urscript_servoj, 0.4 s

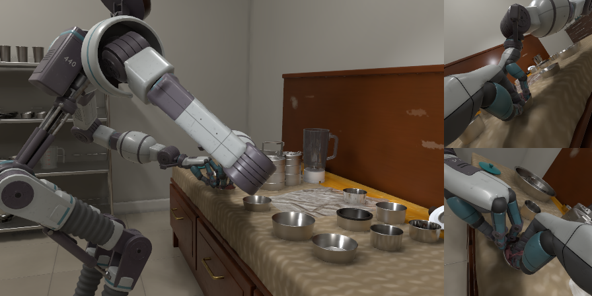R joints 68 43 -61 120 29 -63 38, 611 -40 584, -2 5 -100, 86 52 1, 0, tips 20 39 152, 29 58 153, 6 57 152. L joints 59 52 -64 116 33 -3 10, 582 6 598, 33 -54 -77, -40 66 -63, 0, tips 19 -49 152, 31 -61 154, 6 -65 155. Torso joints 287. Base. Camera -407 -1282 1012, 62 77 -16, 78 -62 1
servoj([1.1843, 0.7469, -1.0662, 2.0858, 0.5071, -1.0939, 0.6562]) # right
rq_move(255) # right
set_thumb([0.020, 0.039, 0.152]) # right
set_index([0.029, 0.058, 0.153]) # right
set_middle([0.006, 0.057, 0.152]) # right
servoj([1.0310, 0.9042, -1.1225, 2.0190, 0.5675, -0.0547, 0.1764]) # left
rq_move(255) # left
set_thumb([0.019, -0.049, 0.152]) # left
set_index([0.031, -0.061, 0.154]) # left
set_middle([0.006, -0.065, 0.155]) # left
set_torso([0.287])
set_base([0.000, 0.000, 0.0000])

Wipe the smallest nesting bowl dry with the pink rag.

servoj([1.1919, 0.7410, -1.0640, 2.0575, 0.5213, -1.0794, 0.6393]) # right
set_thumb([0.024, 0.065, 0.144]) # right
set_index([0.028, 0.042, 0.146]) # right
set_middle([0.007, 0.052, 0.149]) # right
servoj([1.0367, 0.9036, -1.1289, 2.0145, 0.5714, -0.0588, 0.1790]) # left
set_thumb([0.020, -0.051, 0.152]) # left
set_index([0.031, -0.061, 0.155]) # left
set_middle([0.006, -0.061, 0.154]) # left
set_base([0.000, 0.000, -0.0003])
